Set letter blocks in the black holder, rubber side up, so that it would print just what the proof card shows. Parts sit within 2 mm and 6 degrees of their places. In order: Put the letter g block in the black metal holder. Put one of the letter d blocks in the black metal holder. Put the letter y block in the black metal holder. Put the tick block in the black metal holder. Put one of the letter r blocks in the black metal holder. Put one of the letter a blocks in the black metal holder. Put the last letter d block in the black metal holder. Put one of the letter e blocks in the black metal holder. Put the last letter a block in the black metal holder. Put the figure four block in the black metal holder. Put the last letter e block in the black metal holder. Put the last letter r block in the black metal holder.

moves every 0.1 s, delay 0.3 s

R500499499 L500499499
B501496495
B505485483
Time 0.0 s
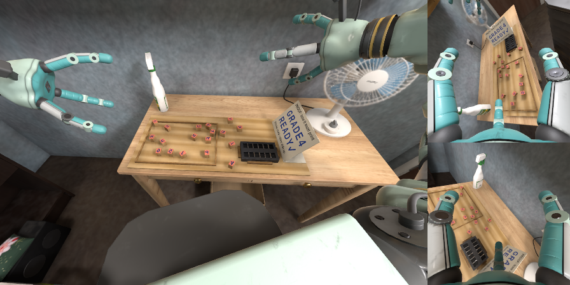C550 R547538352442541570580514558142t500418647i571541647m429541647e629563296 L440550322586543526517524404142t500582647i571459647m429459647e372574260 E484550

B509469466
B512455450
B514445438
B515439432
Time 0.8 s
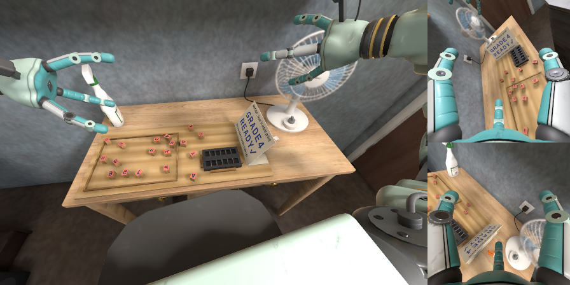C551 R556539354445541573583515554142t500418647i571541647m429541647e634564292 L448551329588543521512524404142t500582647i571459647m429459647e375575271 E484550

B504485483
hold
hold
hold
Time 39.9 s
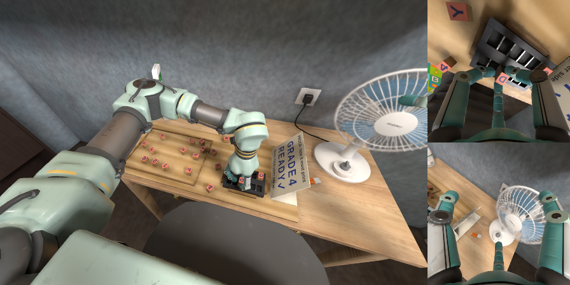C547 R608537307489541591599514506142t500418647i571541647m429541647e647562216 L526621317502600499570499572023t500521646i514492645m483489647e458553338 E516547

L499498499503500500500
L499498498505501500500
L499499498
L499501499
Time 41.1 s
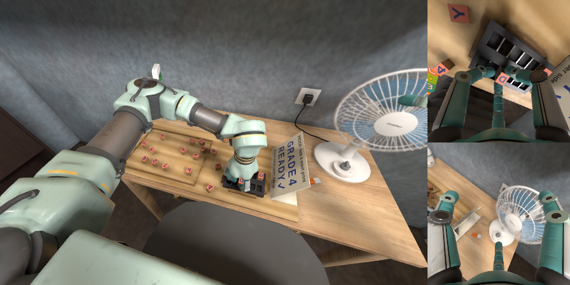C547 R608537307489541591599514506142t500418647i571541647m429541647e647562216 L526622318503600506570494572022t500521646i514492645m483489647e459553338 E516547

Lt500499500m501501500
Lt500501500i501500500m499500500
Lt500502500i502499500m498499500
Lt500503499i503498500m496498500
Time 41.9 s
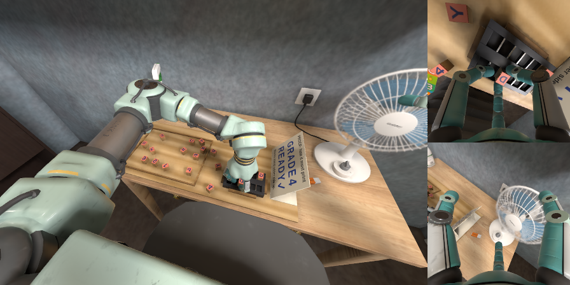C547 R608537308489541591599514506142t500418647i571541647m429541647e647562216 L526623318503600506570494572027t500524646i516490645m482488645e459553338 E516547

Lm495498502
L499499499
L499496499m494497503
L498491500
L493484505m494497503
L486480511500501500500i502499501m498499500
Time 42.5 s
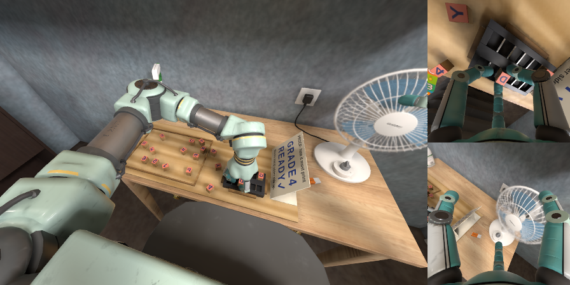C547 R608537308489541591599514506142t500418647i571541647m429541647e647562216 L526623318503600506570494572028t500525646i517490645m482488645e459553338 E516547

L477479520499502501500i503498501m501501499
L469482526497504502500t500502500i505497501m501501498
L465487532497504502500i504498501
L464494532497505502500
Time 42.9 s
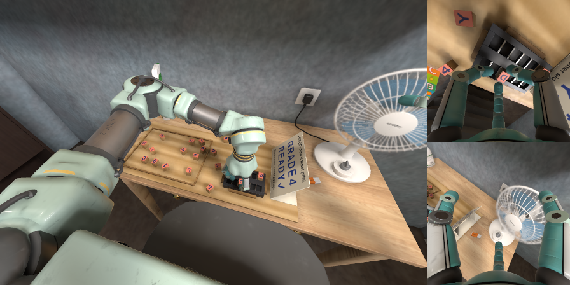C547 R608537307489541591599514506142t500418647i571541647m429541647e647562216 L523618320503600506570494571033t500525646i518489645m476486648e454549338 E516547

L469503527497504502500i502499501
L476509520
L486509512
L493504505
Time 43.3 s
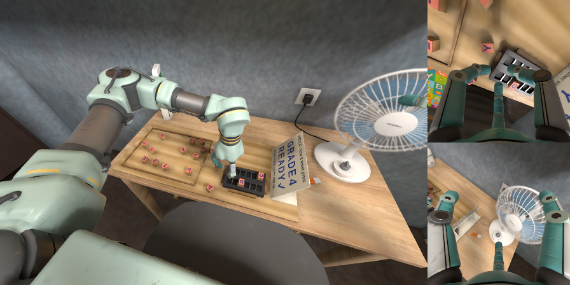C547 R608537308489541591599514506142t500418647i571541647m429541647e647562216 L512615330501600502574498568036t500526646i522487646m477486646e441545338 E516547

hold
hold
L499504499
L500510498
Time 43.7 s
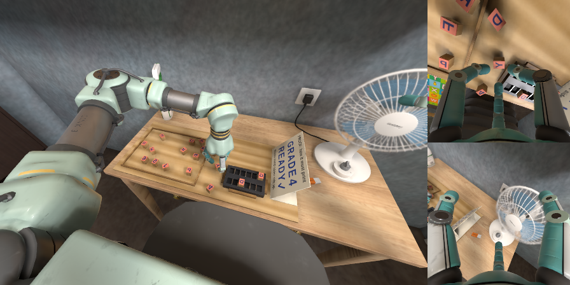C547 R608537307489541591599514506142t500418647i571541647m429541647e647562216 L508617334500600500575500567037t500526646i523487647m477486646e439547337 E516547

L500516498
L501517499
L500514499
L499510499t500496500i496502500m503502500
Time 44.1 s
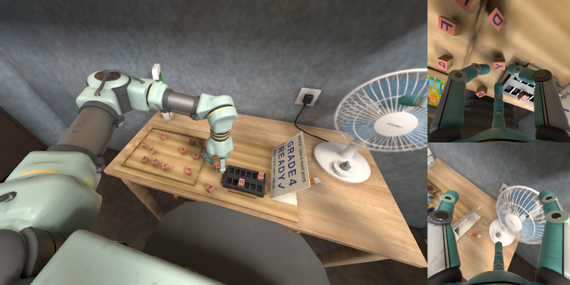C547 R608537308489541591599514506142t500418647i571541647m429541647e647562216 L508620334500600500575500567037t500526646i523487647m477486646e439548337 E516547

L499505499i496503500m504503500
Lt500496500i496503500
Lt500496500i496503500m504502500
Lt500499500i499501500m501500500
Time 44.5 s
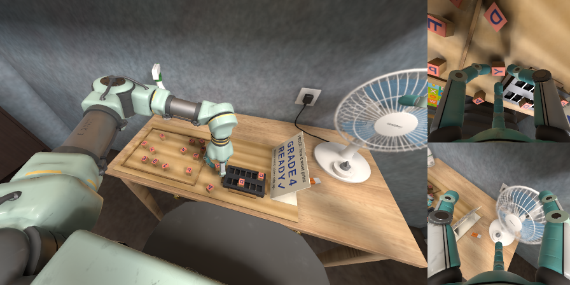C547 R608537307489541591599514506142t500418647i571541647m429541647e647562216 L508625334500600500575500567032t500524646i520488647m479488646e439551337 E516547

L499499499t500498499i496502498m503502499
L499498499
L499494499t500496499i495503498m504502499
L499488499500501500500
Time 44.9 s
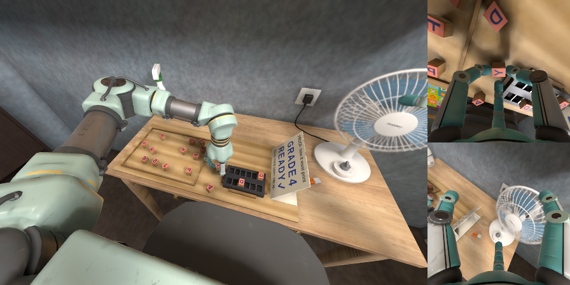C547 R608537307489541591599514506142t500418647i571541647m429541647e647562216 L508625334500600500575500567027t500522647i518489647m482489646e439552337 E516547

L500479498500506500500i497504499m502501499
L502473496500513500500
L504475493500524500500
L506482491500533500500
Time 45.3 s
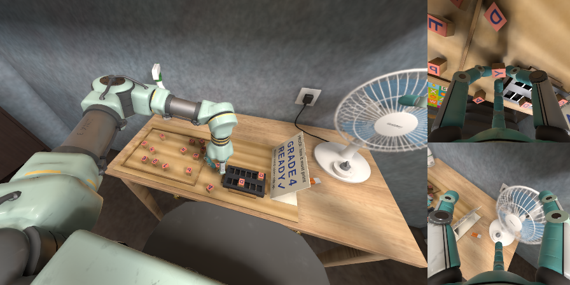C547 R608537307489541591599514506142t500418647i571541647m429541647e647562216 L508622334500600500576500565023t500521647i517489646m486491645e439550337 E516547

L508489488500543500500
L509492487500551500500
L510494485500556500500i498505498
L510495485499558500500
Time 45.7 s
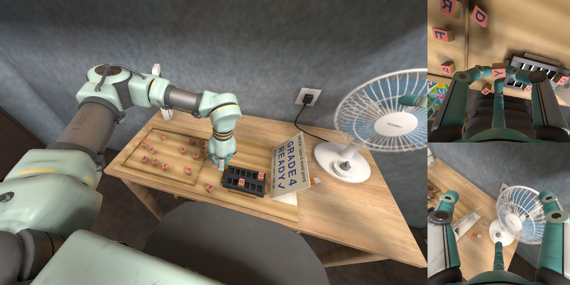C547 R608537307489541591599514506142t500418647i571541647m429541647e647562216 L510615331500600501593500536022t500521647i517489647m486492645e442543337 E516547

L511495485499558499500
L511496485499558499500
L511496485500558499500
L510497485500557500500
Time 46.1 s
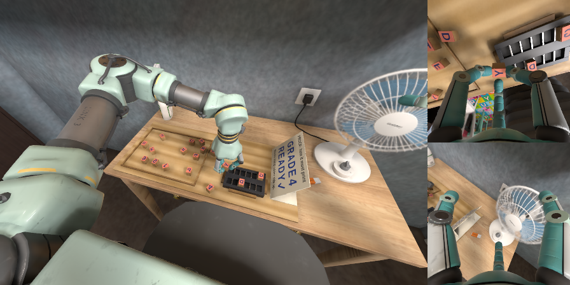C547 R608537307489541591599514506142t500418647i571541647m429541647e647562216 L514614326500600500596500471023t500521647i517489646m486492645e447538337 E516547

L509498487500552500500
L508499488500545500500
L506501491500535499500
L504503493500526499500
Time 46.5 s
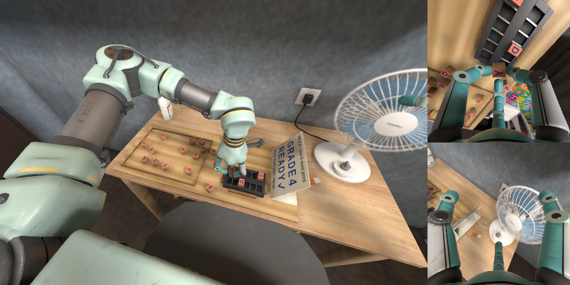C547 R608537307489541591599514506142t500418647i571541647m429541647e647562216 L518613322500600500557500418023t500521647i517489646m486492645e452533337 E516547

L502508496500515499500
L500513497
L499514498
L499512499
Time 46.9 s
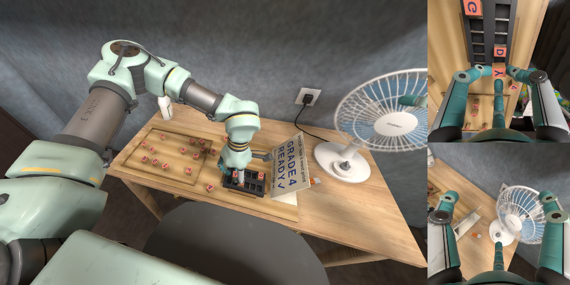C547 R608537308489541591599514506142t500418647i571541647m429541647e647562216 L520614319501600500525500403023t500521647i517489646m486492645e455532337 E516547

L499506500
hold
hold
hold
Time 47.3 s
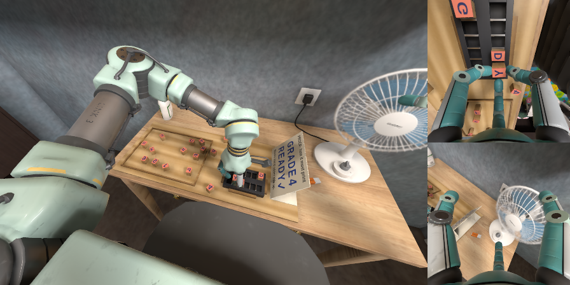C547 R608537307489541591599514506142t500418647i571541647m429541647e647562216 L520619319501600500523500403023t500521647i517489646m486492645e456536337 E516547

L500500500499501501500
L500501500498503501500
L500503500
L499504500
L499504499
L499504499
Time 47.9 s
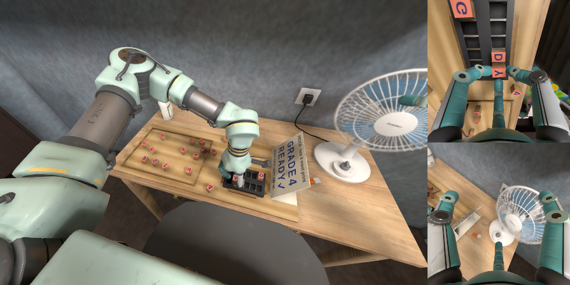C547 R608537307489541591599514506142t500418647i571541647m429541647e647562216 L521619319500600499522499402023t500521647i517489646m486492645e457536337 E516547

hold
hold
hold
hold
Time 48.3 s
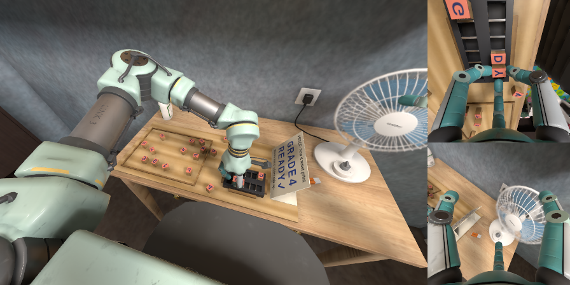C547 R608537307489541591599514506142t500418647i571541647m429541647e647562216 L521621319500600498521498402023t500521647i518489646m486492645e457537337 E516547

L499502499
L499504500t500497499i498503499
Lt500499500i499501500
Lt500501500i501500500
Lt500502500i502499500m498499500
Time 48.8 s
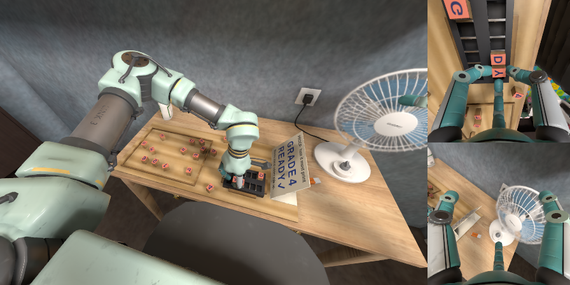C547 R608537307489541591599514506142t500418647i571541647m429541647e647562216 L521622319500600498521498402023t500521647i518489646m486492645e457538337 E516547

Lt500503500i503499500m497498500
Lm497498500
Lm497498501
Lm496498501
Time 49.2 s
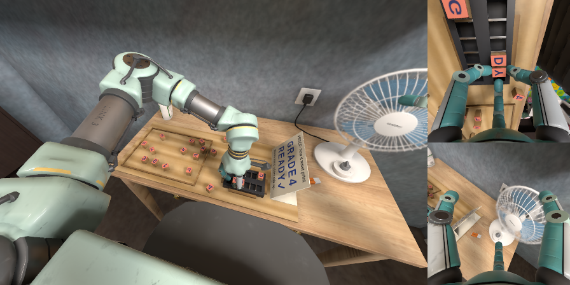C547 R608537307489541591599514506142t500418647i571541647m429541647e647562216 L521623319500600498521498402026t500523647i519488647m485491645e457538337 E516547

hold
Lm497498501
L499498499i501500500m498499501
L499495499m498499501
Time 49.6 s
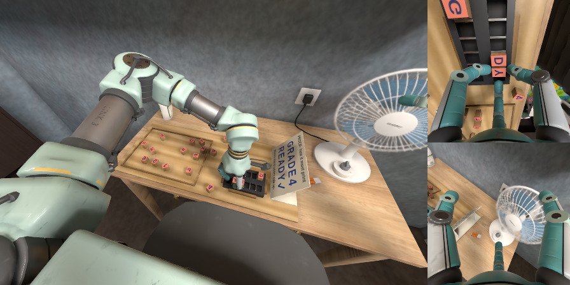C547 R608537307489541591599514506142t500418647i571541647m429541647e647562216 L521623319500600498521498402031t500525647i521488647m481489645e457538337 E516547

L497490499
L490484501500496500500
L481480504500491500500
L467480508500483500500
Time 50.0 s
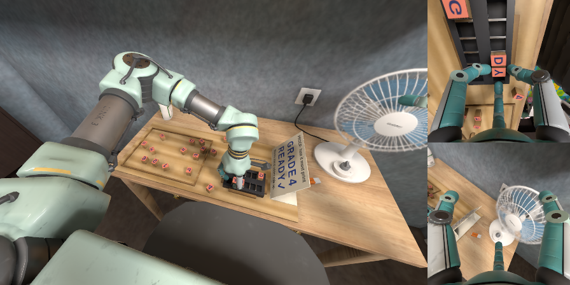C547 R608537307489541591599514506142t500418647i571541647m429541647e647562216 L521622319500600498521498402033t500525647i522488647m479488646e457538337 E516547

L455483512501477500500t500502500i501499500m498499500
L441487516501470501500
L431490519501465501500
L425494520501461501500
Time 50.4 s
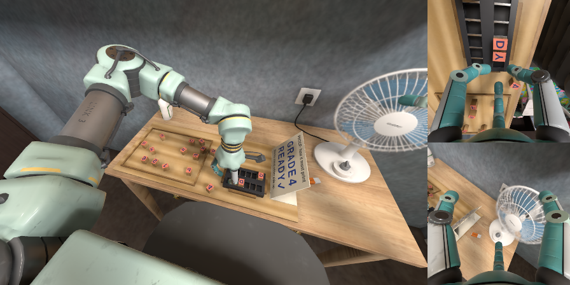C547 R608537307489541591599514506142t500418647i571541647m429541647e647562216 L511616322500600498536498407034t500525647i522488647m478487647e446534337 E516547

L422496520501460500500
L422499520501460500500
L424501520500461500500
L431503518500464500500
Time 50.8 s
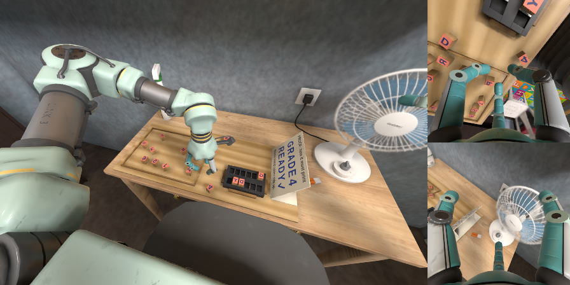C547 R608537307489541591599514506142t500418647i571541647m429541647e647562216 L488613328500600499572500431037t500527647i523487647m477486647e420534331 E516547

L441506515500469501500
L454509511501476501500
L466511508501483501500
L480508505501490501500
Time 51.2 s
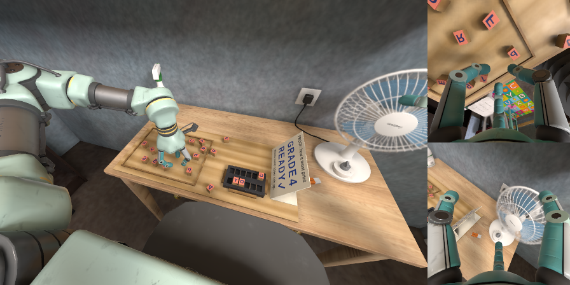C547 R608537308489541591599514506142t500418647i571541647m429541647e647562216 L464614335501600500595499468037t500527647i523487647m477486647e397538319 E516547

hold
hold
L500499499500500500500
hold
